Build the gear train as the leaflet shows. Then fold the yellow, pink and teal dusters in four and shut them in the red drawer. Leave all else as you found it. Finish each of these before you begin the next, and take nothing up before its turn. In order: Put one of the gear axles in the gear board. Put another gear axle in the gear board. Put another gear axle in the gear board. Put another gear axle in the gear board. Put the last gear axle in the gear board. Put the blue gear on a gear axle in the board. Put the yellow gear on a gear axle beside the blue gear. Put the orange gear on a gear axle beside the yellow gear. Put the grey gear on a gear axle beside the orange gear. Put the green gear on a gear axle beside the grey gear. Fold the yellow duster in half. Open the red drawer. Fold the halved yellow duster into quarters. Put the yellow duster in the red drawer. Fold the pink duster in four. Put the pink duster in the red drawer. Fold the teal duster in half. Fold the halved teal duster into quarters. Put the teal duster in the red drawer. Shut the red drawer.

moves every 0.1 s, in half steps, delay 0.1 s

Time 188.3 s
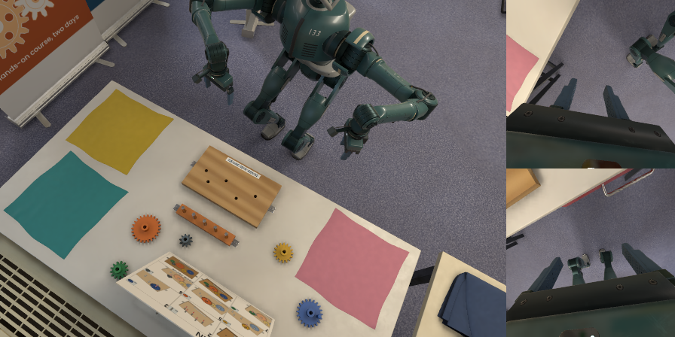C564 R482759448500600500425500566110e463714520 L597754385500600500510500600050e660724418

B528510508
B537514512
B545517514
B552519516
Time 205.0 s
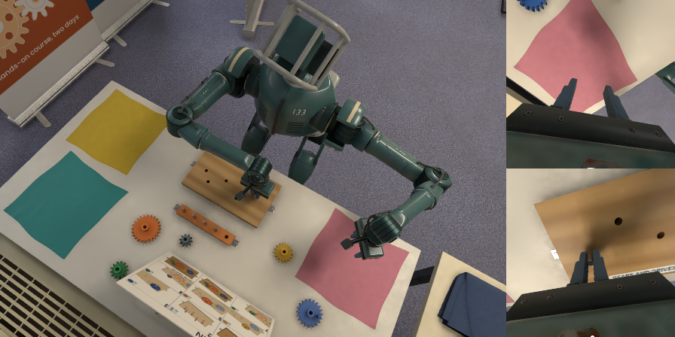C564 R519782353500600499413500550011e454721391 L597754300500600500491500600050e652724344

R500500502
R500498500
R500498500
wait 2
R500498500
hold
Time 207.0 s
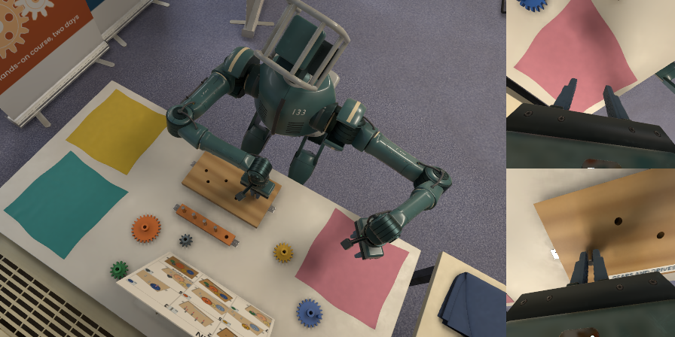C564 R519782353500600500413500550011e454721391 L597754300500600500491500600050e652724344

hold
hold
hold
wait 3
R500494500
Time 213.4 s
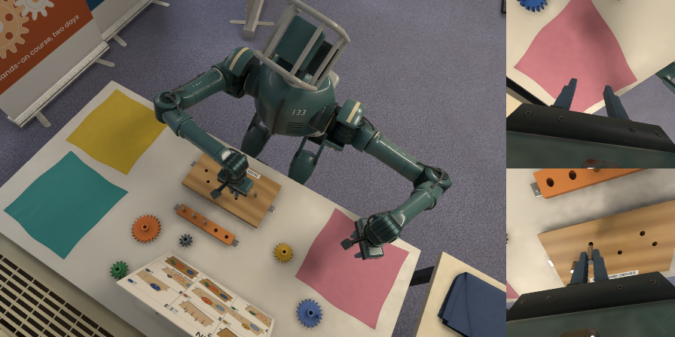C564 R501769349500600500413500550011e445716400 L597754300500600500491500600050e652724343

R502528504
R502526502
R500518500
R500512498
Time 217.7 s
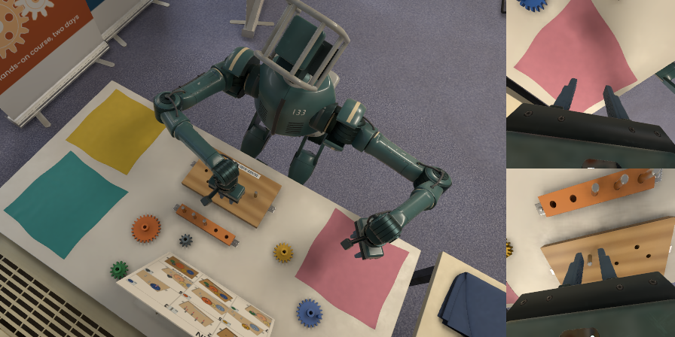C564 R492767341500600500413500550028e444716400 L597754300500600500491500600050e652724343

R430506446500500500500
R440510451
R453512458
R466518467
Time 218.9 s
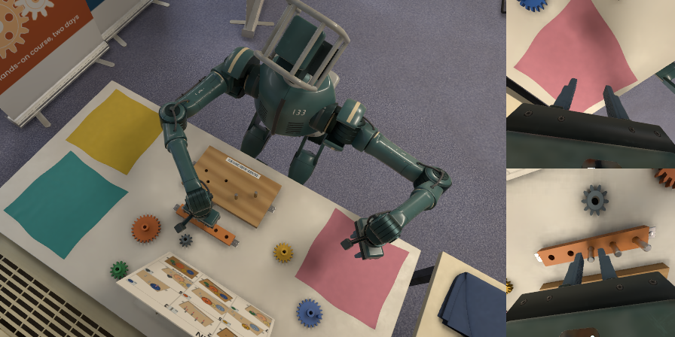C564 R474780325500600500413500550028e448724396 L597754300500600500491500600050e652724343

hold
hold
hold
R500500500500500500472
hold
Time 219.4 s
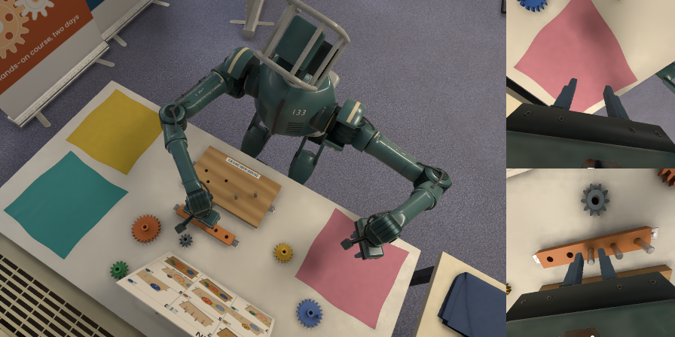C564 R474781325500600500413500550028e448725396 L597754300500600500491500600050e652724343

hold
hold
hold
hold
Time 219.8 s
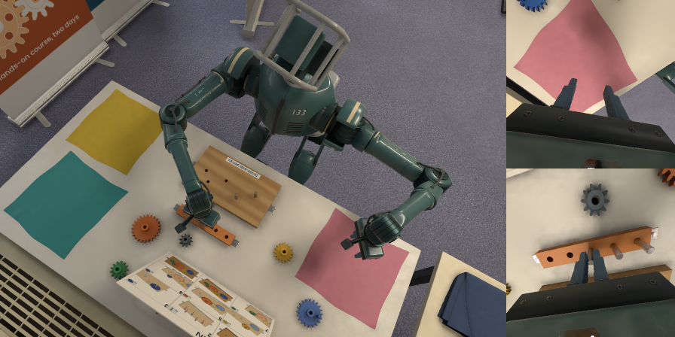C564 R474781325500600500413500550011e448725396 L597754300500600500491500600050e652724343

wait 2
R500496500
R500490500
R500480500
R500472500
R500466500
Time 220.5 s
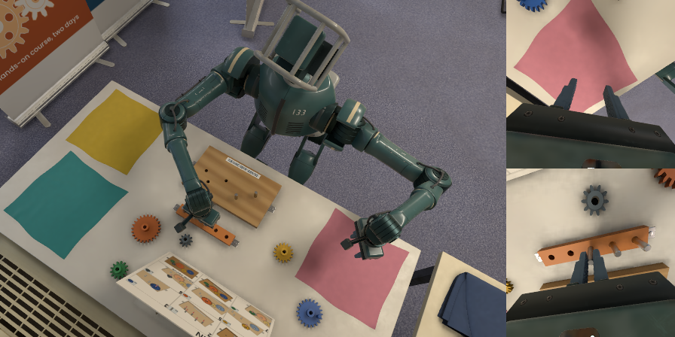C564 R474778325500600500413500550011e448724396 L597754300500600500491500600050e652724343

R500464500
R502460502
R505456508
R508458521
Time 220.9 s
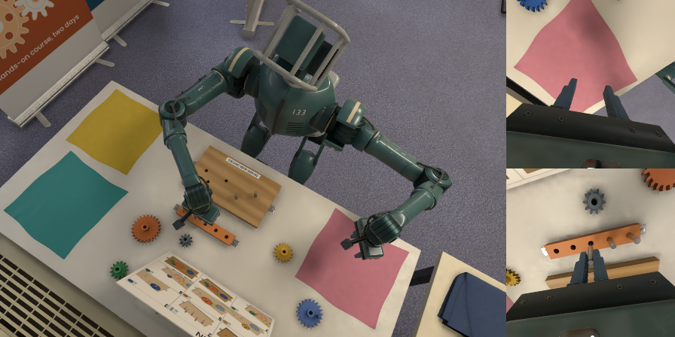C564 R474770325500600500413500550011e448720396 L597754300500600500491500600050e652724343

R513464537
R522478558
R530490575
R532498585
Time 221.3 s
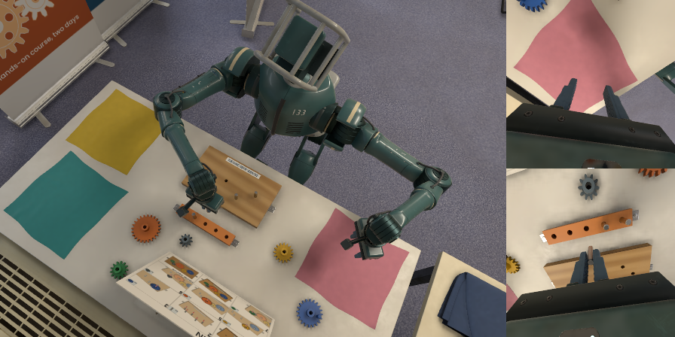C564 R478764335500600499413500550011e444716400 L597754300500600500491500600050e652724343

R533500589e465492543
R533500589e469488544
R533502587
R530508577
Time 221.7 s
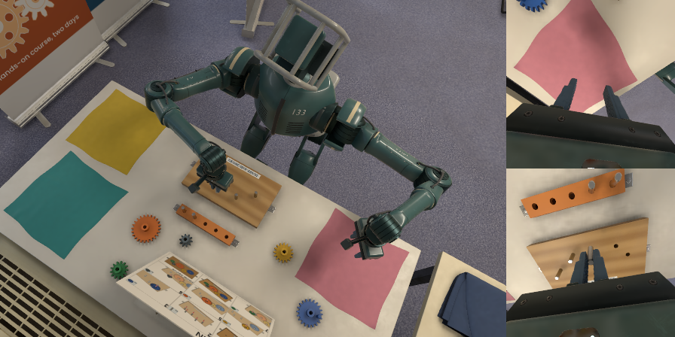C564 R485764353500600499413500550011e437715410 L597754300500600500491500600050e652724344

R527514564
R522522548
R517528533
R511532519
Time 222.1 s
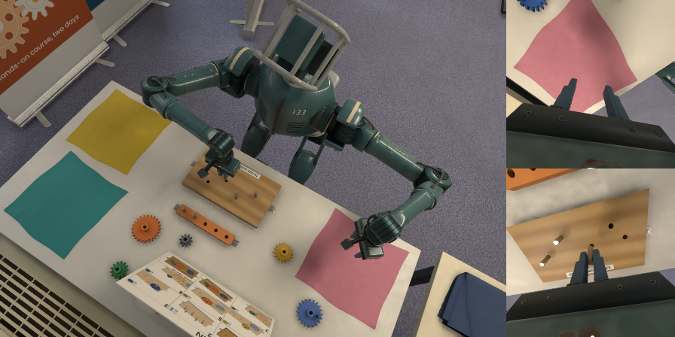C564 R490767366500600500413500550011e433715415 L597754300500600500491500600050e652724344

R505532510
R502528504
R502526500
R500520500
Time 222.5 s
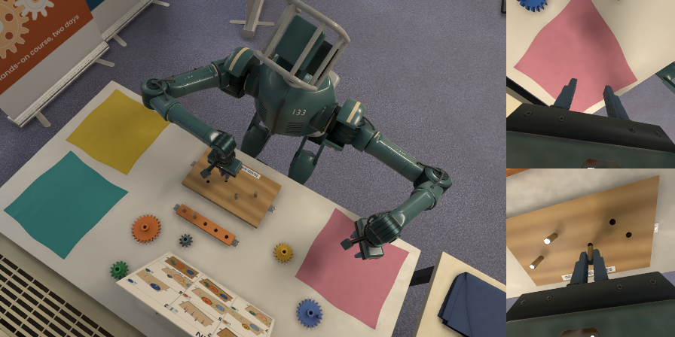C564 R491773368500600500413500550011e432718415 L597754300500600500491500600050e652724344

R500512500
hold
hold
R500500498
hold
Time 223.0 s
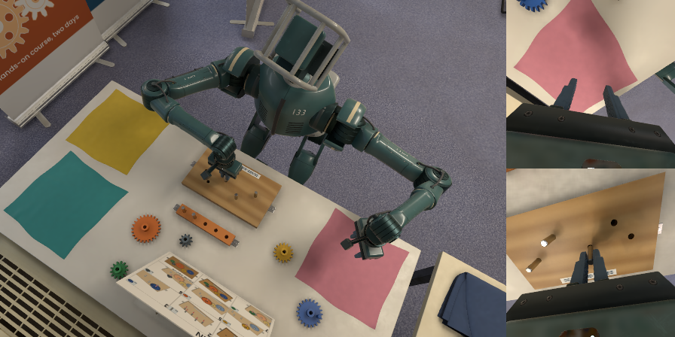C564 R491776368500600500413500550011e432720415 L597754300500600500491500600050e652724344

R500500500
R500502500
R500504500
R500506500
R500508498
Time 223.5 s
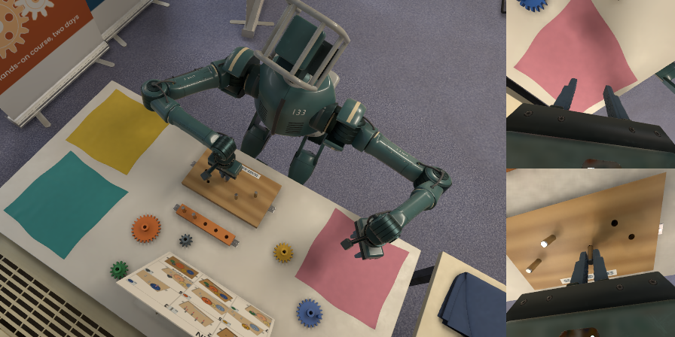C564 R491776368500600500413500550011e432720415 L597754300500600500491500600050e652724344

R500510498
R500510500
R500510500
R500510500
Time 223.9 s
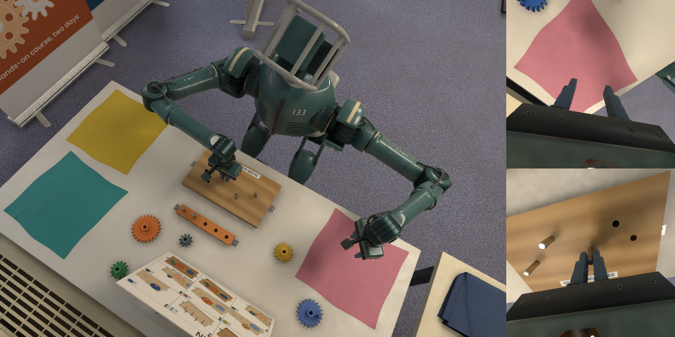C564 R491778367501600500413500550011e432721415 L597754300500600500491500600050e652724344

R500510500
R500510500
R500512500
R500512500
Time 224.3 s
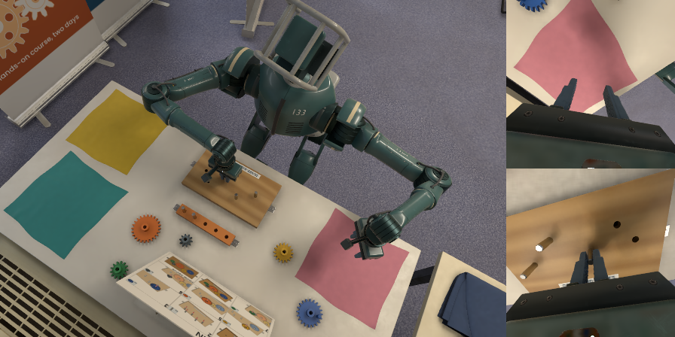C564 R491780367500600500413500550011e432722414 L597754300500600500491500600050e652724344

R500510500
R500512500
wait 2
R500512500500500500517
hold
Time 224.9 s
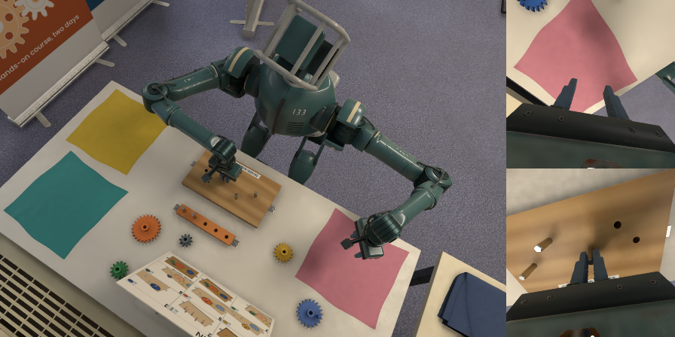C564 R491781367500600500413500550011e432722414 L597754300500600500491500600050e652724344

hold
R500500500
hold
hold
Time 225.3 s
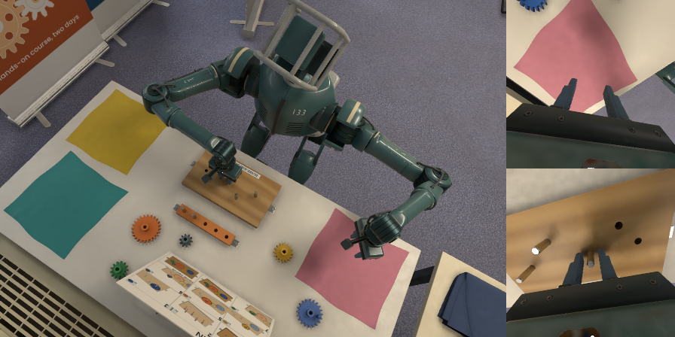C564 R491782367500600500413500550028e432723414 L597754300500600500491500600050e652724344

R500492500
R500482500
R500466500
R498454498
R493448489
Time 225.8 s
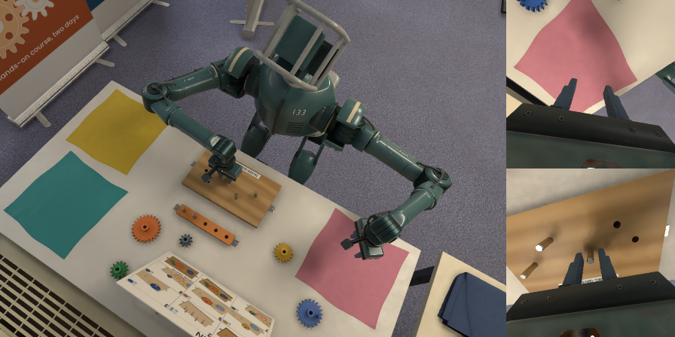C564 R491779367500600500413500550028e432721415 L597754300500600500491500600050e652724343

R484450477
R469462459
R458474445
R449488432
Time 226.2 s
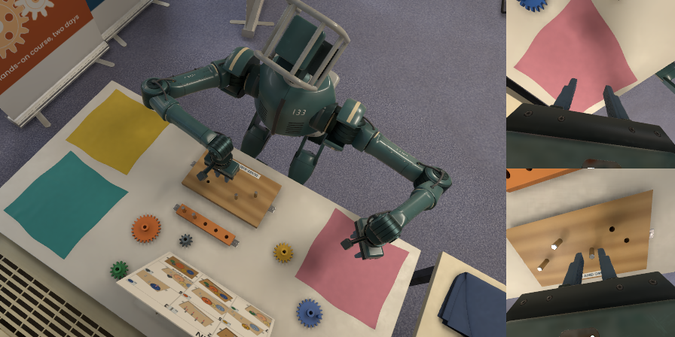C564 R488769363500600500413500550028e433717415 L597754300500600500491500600050e652724343

R445496428
R443504429e514500479
R443504429
R447506432
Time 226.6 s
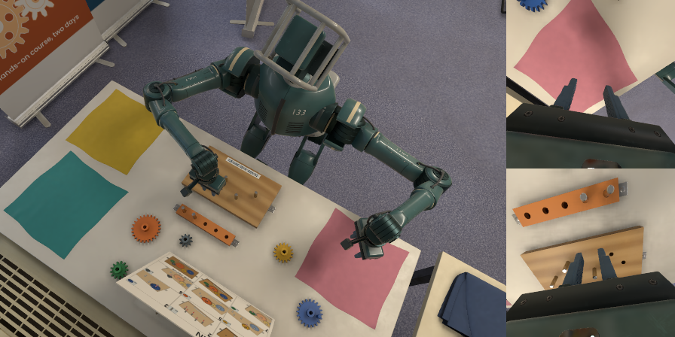C564 R477767348500600500413500550028e435718411 L597754300500600500491500600050e652724344

R453510438
R464514451
R475518462
R484522475
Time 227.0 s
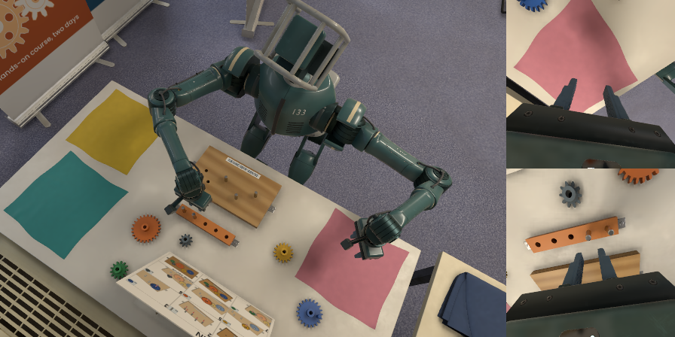C564 R467769335500600500413500550028e439719405 L597754300500600500491500600050e652723344

R489526483
R495528492
R498532496500500500500
R500532498
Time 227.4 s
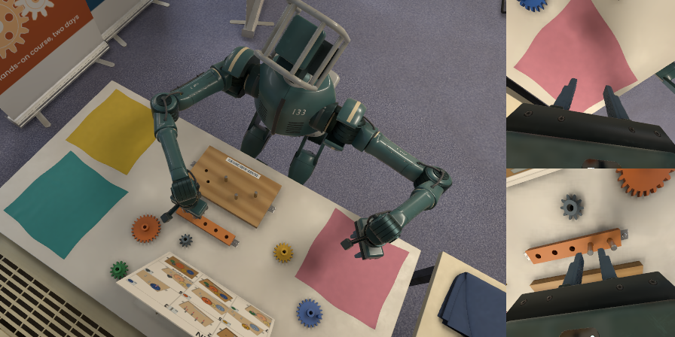C564 R464774331500600500413500550028e441721403 L597754300500600500491500600050e652723344

R500528500
R500520500
R500514500
hold
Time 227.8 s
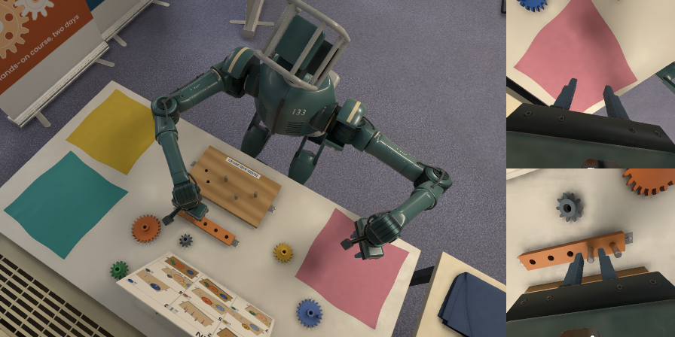C564 R464780331500600500413500550028e441724402 L597754300500600500491500600050e652723344

hold
R500500500
hold
R500500500500500500472
hold
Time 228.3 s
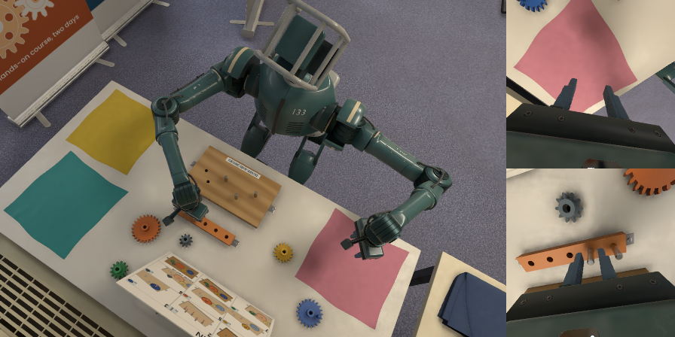C564 R464781331500600500413500550028e441725402 L597754300500600500491500600050e652723344

hold
hold
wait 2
R500496500
R500490500
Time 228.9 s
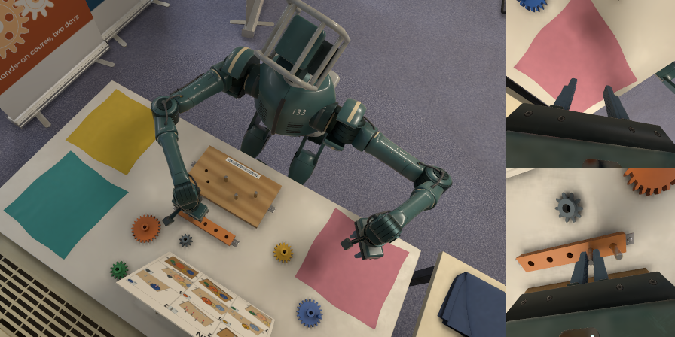C564 R464781331500600500413500550011e441725402 L597754300500600500491500600050e652723344

R500482500
R500476500
R502470500
R502468500
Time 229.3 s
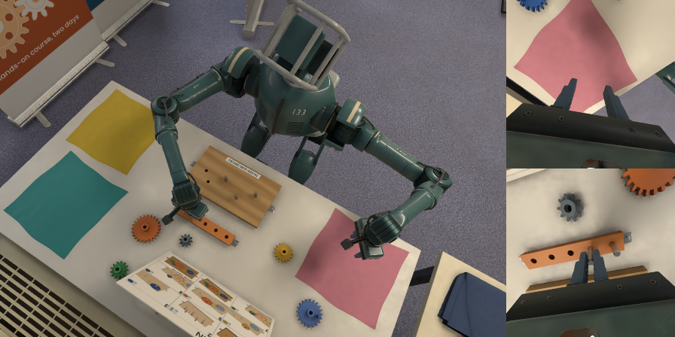C564 R464778331500600500413500550011e441723402 L597754300500600500491500600050e652723344

R500464502
R502460504
R503460512
R506460523
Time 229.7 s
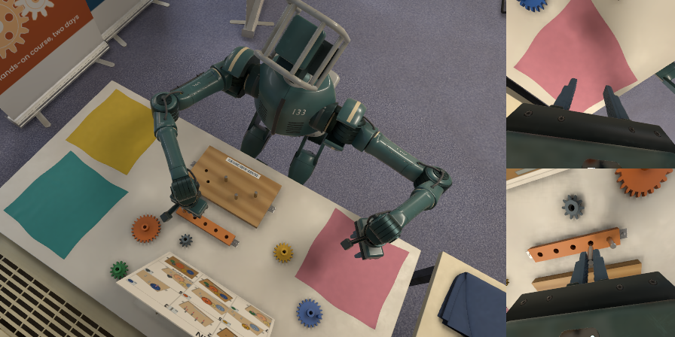C564 R465770331500600500413500550011e441720403 L597754300500600500491500600050e652723344

R511472543
R515484561
R518494578
R520498584
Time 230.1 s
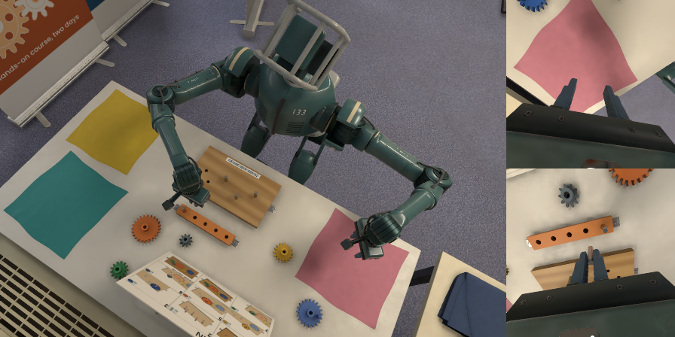C564 R467764339500600500413500550011e437717409 L597754300500600500491500600050e652723344

R520500584
R518504578e472496552
R517512566
R518518554
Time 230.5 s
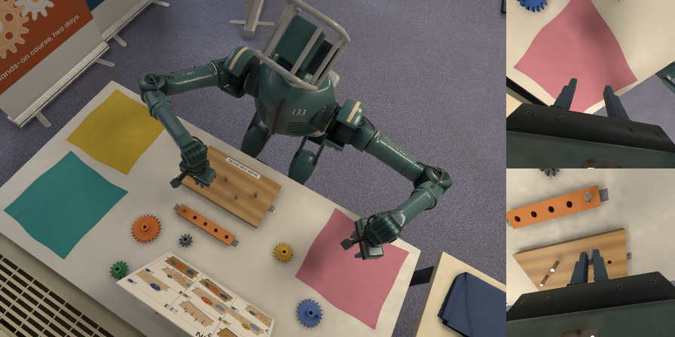C564 R471764357500600500413500550011e430716420 L597754300500600500491500600050e652723344

R515524537
R512528523
R507530513
R504530506
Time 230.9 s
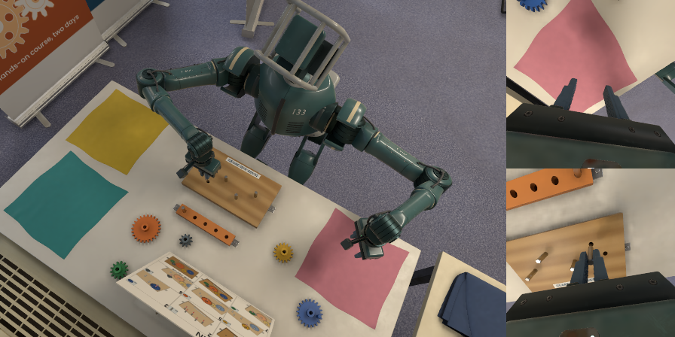C564 R474769365500600500413500550011e427718425 L597754300500600500491500600050e652723344

R502526502
R500522500
R500516500
R500512500
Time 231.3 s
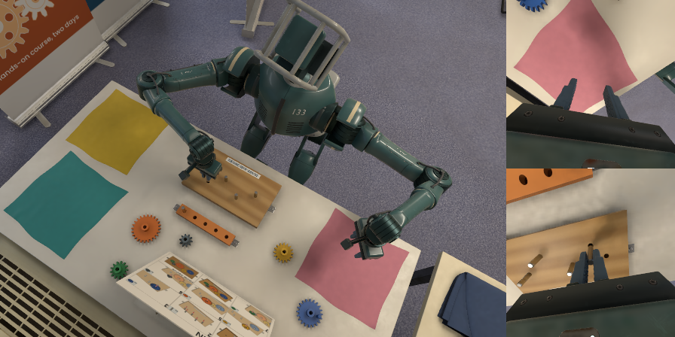C564 R474774366500600500413500550011e427721425 L597754300500600500491500600050e652723344

hold
hold
hold
R500502500
hold
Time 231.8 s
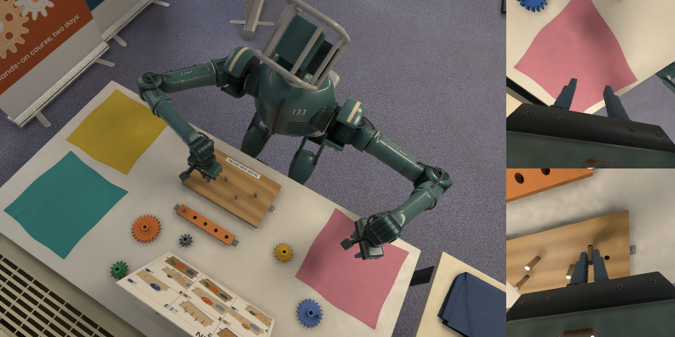C564 R474776366500600500413500550011e427722425 L597754300500600500491500600050e652723344

R500506500
R498508498
R498510498
R500512500
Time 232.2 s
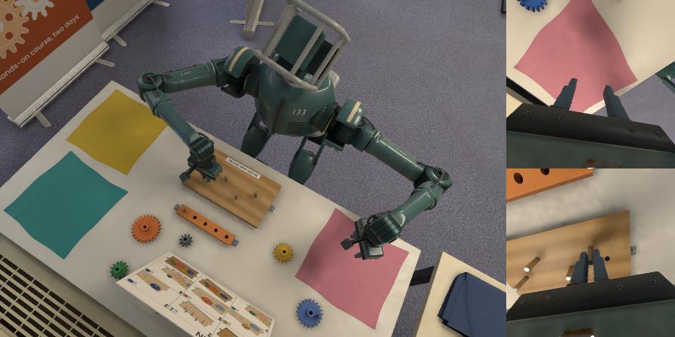C564 R474777366500600500413500550011e427722425 L597754300500600500491500600050e652723344

R500512500
R500510500
R500510500
R500510500
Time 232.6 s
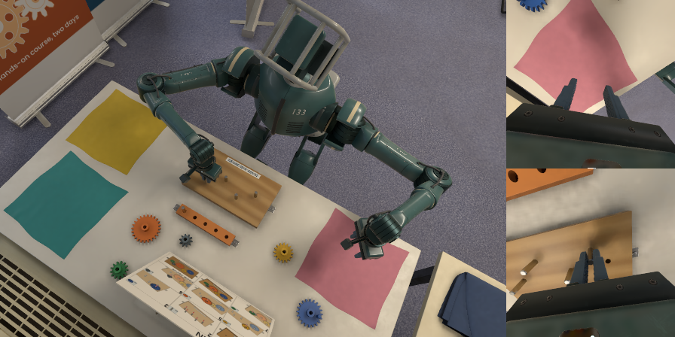C564 R474779366501600500413500550011e426723425 L597754300500600500491500600050e652723344

R500510500
R500510500
R500510500
R500512500
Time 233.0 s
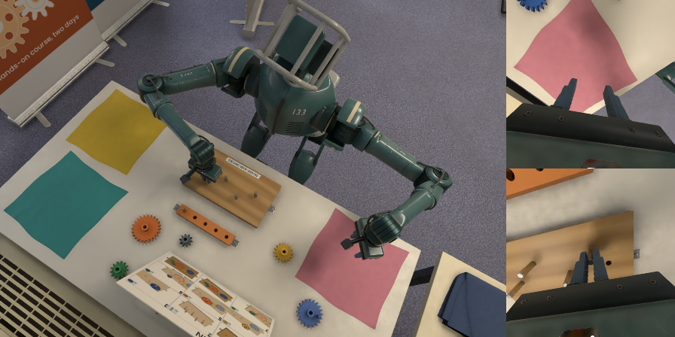C564 R474781366500600500413500550011e426724425 L597754300500600500491500600050e652723344

R500512500500500500500
hold
hold
R500512500500500500517
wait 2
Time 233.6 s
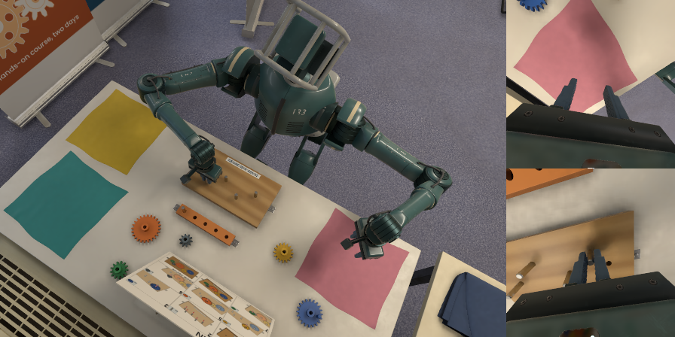C564 R474782366500600500413500550019e426724424 L597754300500600500491500600050e652723344

R500500500
hold
hold
R500492500
R500482500
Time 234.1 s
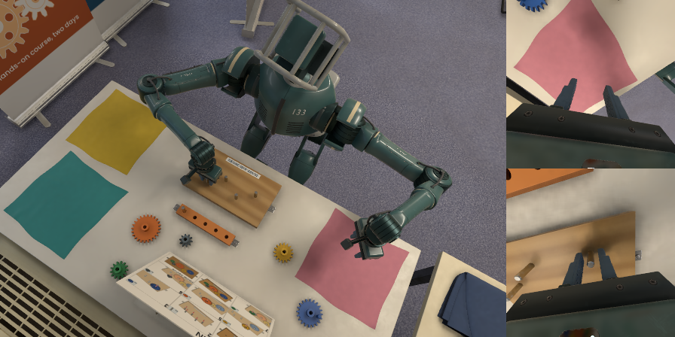C564 R474782366500600500413500550028e426725424 L597754300500600500491500600050e652723344

R500466500
R498454498
R493448489
R486452477
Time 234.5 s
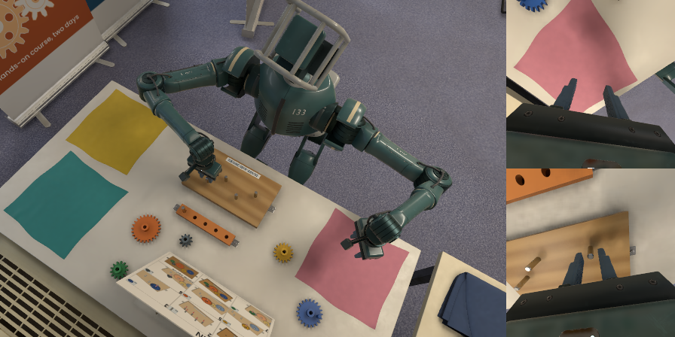C564 R474775366500600500413500550028e427722425 L597754300500600500491500600050e652723344

R473462458
R460474441e514484477
R451488430
R449498428500500500500
